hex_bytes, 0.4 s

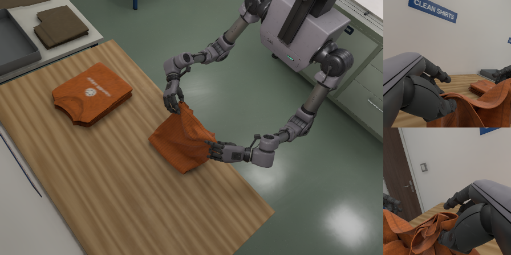R 136 1121 816, 54 54 -65, -55 -35 -76, 21, tips 15 38 124, 25 96 127, 5 52 128, -13 69 122, -33 70 110. L 286 1119 644, -56 54 62, 83 35 44, 14, tips 17 -44 123, 25 -94 128, 5 -51 127, -13 -69 122, -37 -90 109. Base. Camera 1362, 14 84 53, 99 -16 0

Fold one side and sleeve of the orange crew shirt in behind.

85C6C67E37FE7F1788EF38008008008008008008008008008008008008008008008638C784080B7DF85AFFF800800800800800800800800800800800800800800800800800800
